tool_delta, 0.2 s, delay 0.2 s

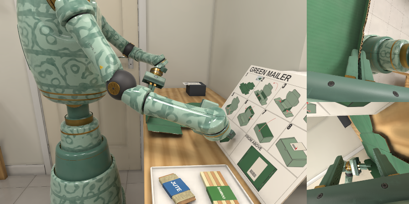R 173 255 693, 5 22 97, -33 92 -19, 60. L -24 263 960, -28 78 -56, -92 -38 -6, 3. Base. Camera 346, 0 29 96, 100 0 0

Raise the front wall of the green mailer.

R500501512500500500500 L540562439530501522497 B500500500
